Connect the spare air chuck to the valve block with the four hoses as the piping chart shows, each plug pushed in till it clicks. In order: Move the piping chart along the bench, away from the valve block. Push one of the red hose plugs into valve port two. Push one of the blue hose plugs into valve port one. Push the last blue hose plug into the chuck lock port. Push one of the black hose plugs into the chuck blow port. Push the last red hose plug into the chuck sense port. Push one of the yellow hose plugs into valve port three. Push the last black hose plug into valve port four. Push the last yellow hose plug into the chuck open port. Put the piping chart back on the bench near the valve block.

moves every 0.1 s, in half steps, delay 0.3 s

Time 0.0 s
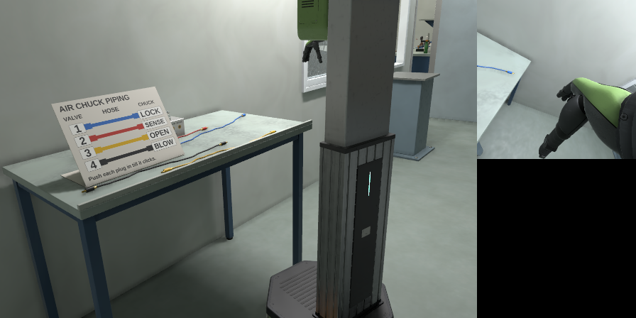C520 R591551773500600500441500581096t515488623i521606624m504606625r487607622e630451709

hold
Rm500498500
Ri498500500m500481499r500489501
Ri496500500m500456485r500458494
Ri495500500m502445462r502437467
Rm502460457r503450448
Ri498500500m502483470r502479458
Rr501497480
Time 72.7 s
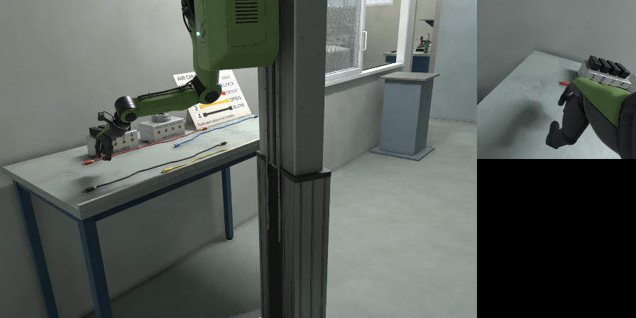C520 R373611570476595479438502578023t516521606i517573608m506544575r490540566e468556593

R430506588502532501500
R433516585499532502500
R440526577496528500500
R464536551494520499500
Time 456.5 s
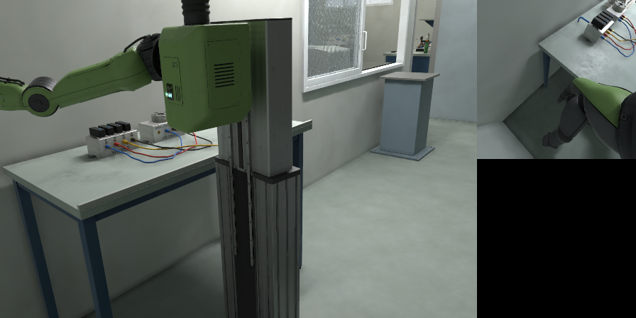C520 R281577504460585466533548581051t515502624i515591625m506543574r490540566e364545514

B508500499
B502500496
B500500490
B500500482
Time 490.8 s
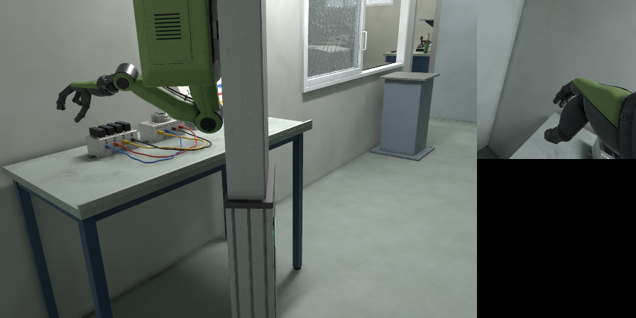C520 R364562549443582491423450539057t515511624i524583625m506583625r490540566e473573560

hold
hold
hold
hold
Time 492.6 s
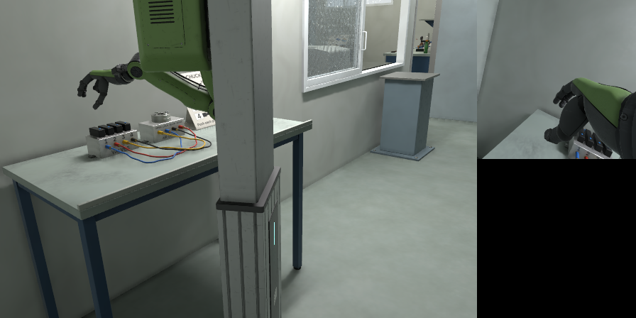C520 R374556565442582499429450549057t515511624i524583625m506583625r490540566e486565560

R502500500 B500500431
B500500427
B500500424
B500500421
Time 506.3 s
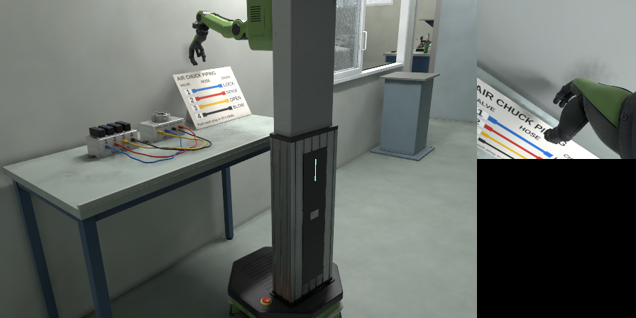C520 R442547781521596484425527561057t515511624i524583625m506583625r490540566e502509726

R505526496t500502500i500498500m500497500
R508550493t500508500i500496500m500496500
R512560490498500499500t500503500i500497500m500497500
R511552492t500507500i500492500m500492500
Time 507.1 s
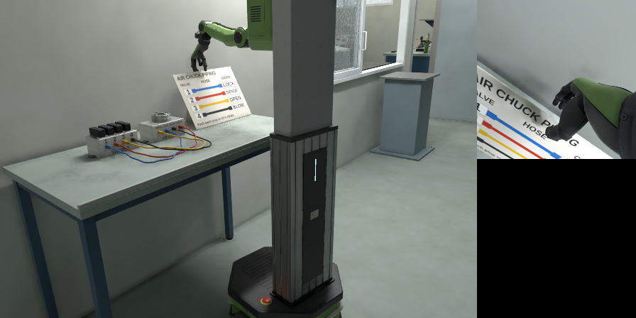C520 R444560779521596483425527561044t515517624i524576625m506576625r490540566e504518724

Rt500502500i500499500m500499500
Rt500511498i499495499m500495499r500500499
Rt500503500i500496500m500497500r500500501
Rt500503500i500496500m500496500r500500501
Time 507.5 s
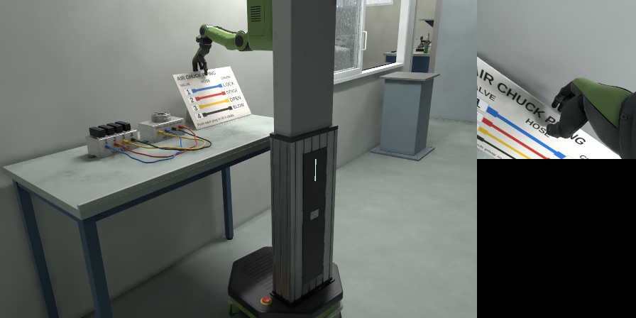C520 R445563779520596483425527561035t515521624i524571625m506570625r490540566e506522723

Rt500497501i501497501m500496501
Ri500496500m500496500
Ri500495500m500495500
Ri500494500m500495500
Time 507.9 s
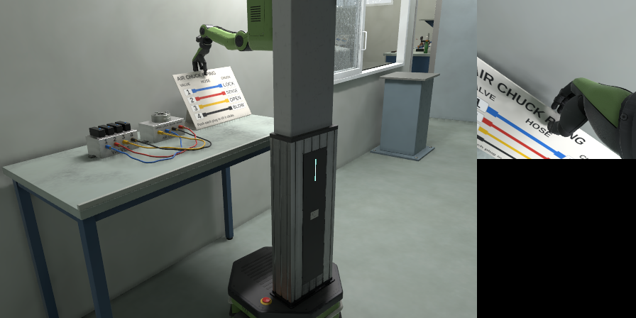C520 R445563779521596483425527561025t515526624i523566625m506566625r490540566e506522723

Rt500499500i500495500m501495500
Ri500494500m501495500
Ri500494500m500495500
Ri500494500m500495500
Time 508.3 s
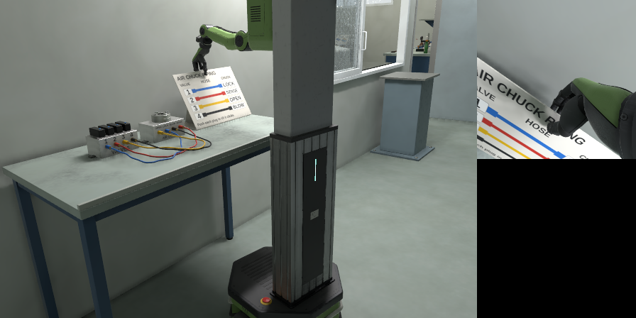C520 R445563779521596483425527561021t515524625i524560626m506560625r490540566e506522723

Ri500494500m500495500
Rt501515497i498494497m499495497r500500499
Rt503531490i496487494m499488493r500500497
Rt500503500i501500500m500499500r500499500
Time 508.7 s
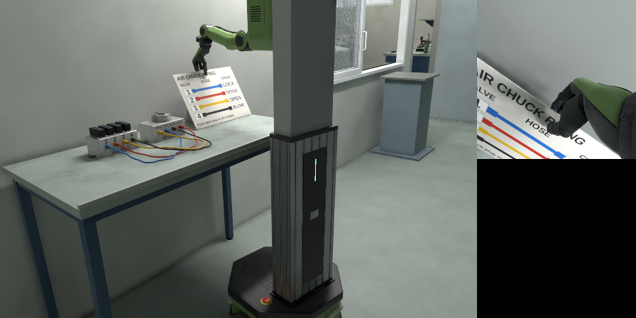C520 R445563779521596483425527561016t515524625i524554626m506555626r490540566e506522723

Rt500508498i499493498m499496499r500500499
Rt502523490i497485493m498490494r500501498
Rt504534482i494480489m498484489r500500497
Rt504533483m499486490r500500497
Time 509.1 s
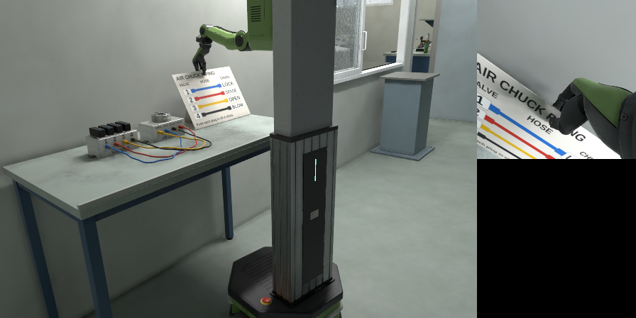C520 R445563779520596483425526561001t516534623i523549625m507549624r490540565e506522723

Rt505533483i494480489m499484490r500500497
Rr500500497
Rr500501497
Rt504533483r500501497
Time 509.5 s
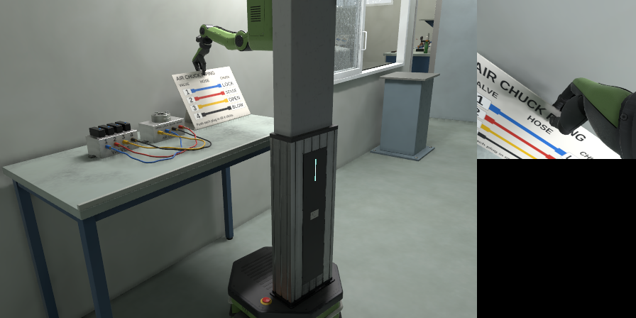C520 R445563779521596483425527561000t516536622i523547624m506548623r490540562e506522723

R501500498502500501500
R513492489503500506500
R526484475508502511500i493480489r500501499
R541478465512502515500
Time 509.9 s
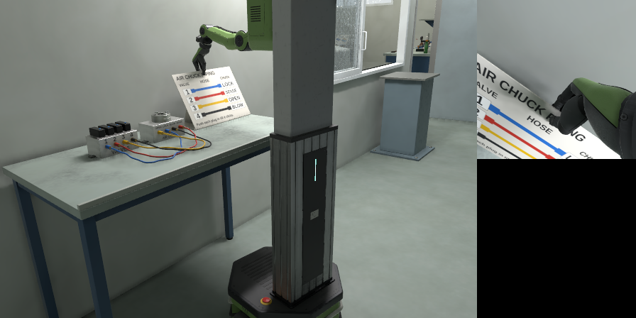C520 R445563779521596483425527561000t516536623i524547625m506547623r490541558e506522723

R548476460516500517500
R554476452518500518500
R562476446521502520500
R563472445519502519500
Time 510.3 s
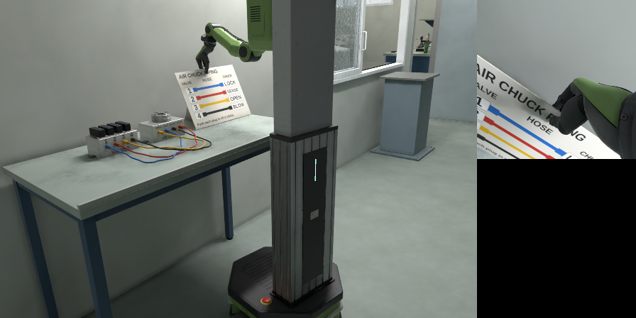C520 R451560774512599490424516563000t516536623i523547625m506547623r490542557e510534718

R553466455515502515500i493479488r500501499
R532452474511500510500
R511432492
R494420503
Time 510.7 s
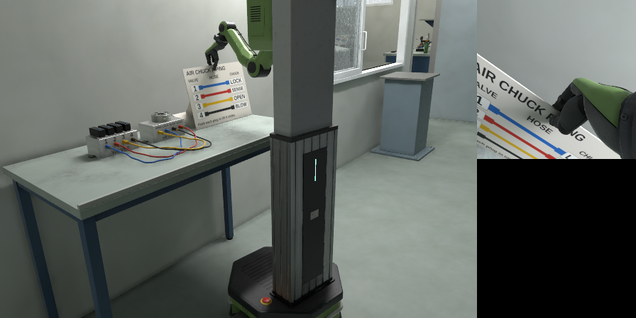C520 R461555765500600502424498565000t516535623i523547625m506547623r490542556e519551707

R486416511
R486428511
R492456507
hold
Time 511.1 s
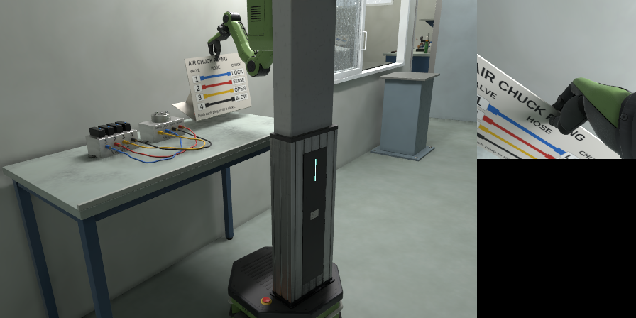C520 R464541763495600507424492564000t516535623i523547624m506547623r490543556e518550707

hold
hold
B499500496
B497500489
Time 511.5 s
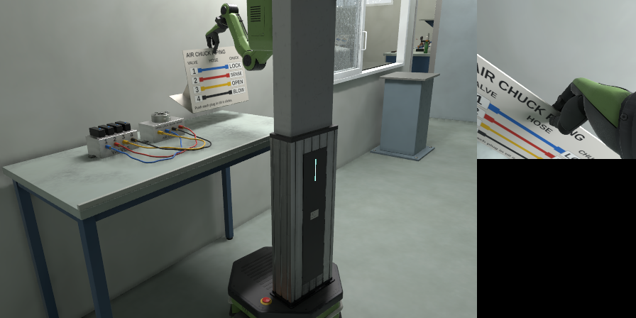C520 R463534764495600507424492564000t516535623i523547624m506547623r490543556e514543712

B495500479
B493500469
B491500460
R504496500 B488501451
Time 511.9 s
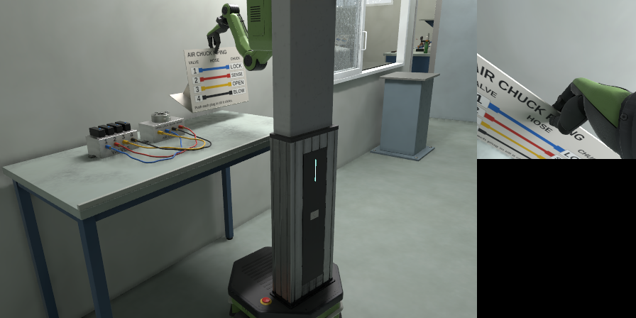C520 R465534765496600507425492566000t516535623i523547624m506547623r490543556e516543712

B486501444
R503496499502502501500 B485501437
B484501431
R502498499 B482501425
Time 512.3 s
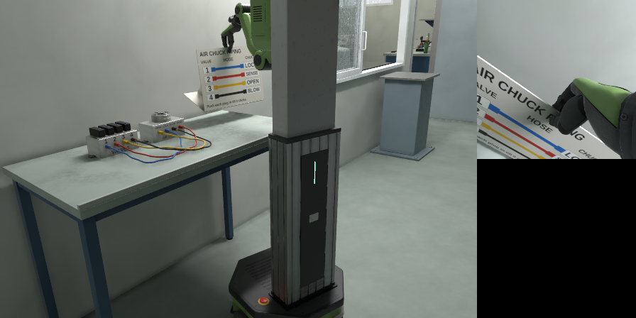C520 R482534769496600507432492573000t516535623i523547624m506547623r490543556e527543711

B480501420
B480502417
R500496496500500500500 B480502414
Rt505533484i492478488 B479502414
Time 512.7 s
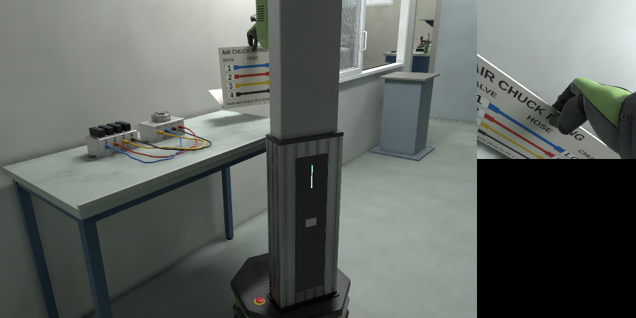C520 R514534773498600508448492585000t516535623i523547624m506547623r490543556e547544707

B479502415
B480502416
B481502418
B481502422
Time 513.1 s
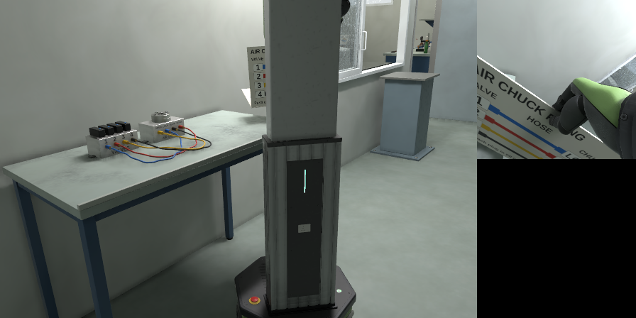C520 R560534766500600508473492596000t516535623i523546624m506547623r490543556e571544695

B482501426
B483501431
B485501436
R498498501 B487501444
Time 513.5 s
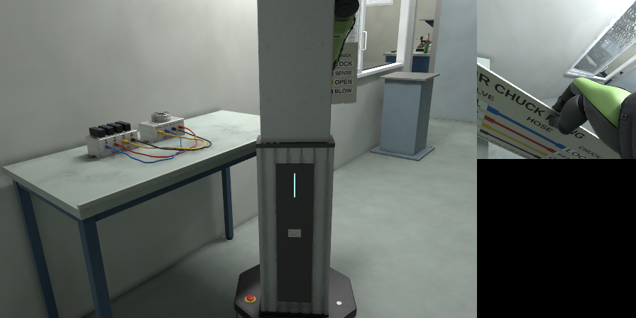C520 R595534750502600508496492600000t515534623i523545624m506546623r490543556e590544679

B489501452
B490501461
R498498501t506535483i493481489 B493501470
B495501480
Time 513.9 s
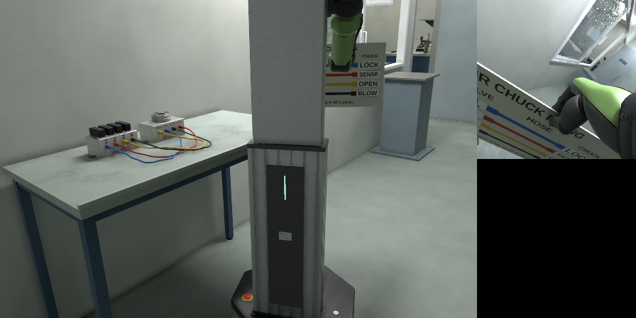C520 R619534734503600508514492599000t515534623i523545624m506546623r490543556e602544664

R497498502 B498500489
B496500496
B490500499
B479500500
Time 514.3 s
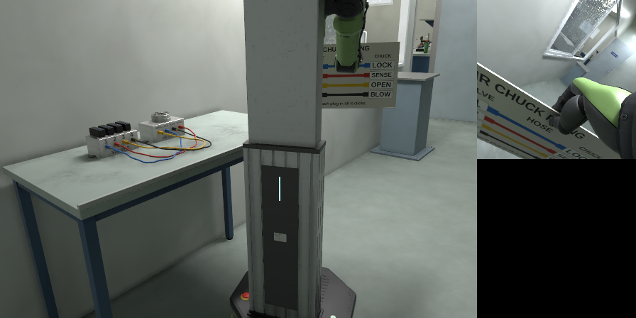C520 R629534725504600508521492597000t516534623i523545624m506546623r490543556e607543655

R497494492 B468500501
B457500502
B448500502
B441500502
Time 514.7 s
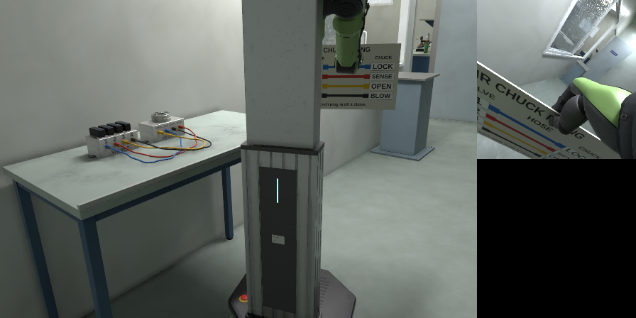C520 R628534721504600507522492597000t516534623i523545624m506546623r490543556e606543651

B436500501
B432500501
B429500500
B428500500
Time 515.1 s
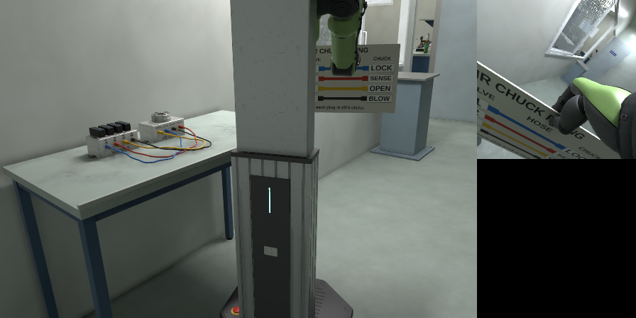C520 R620534703504600507522492597000t516534623i523545624m506546623r490543556e598543632

B430500500
B433500500
Ri493480488 B438500500
B444500499
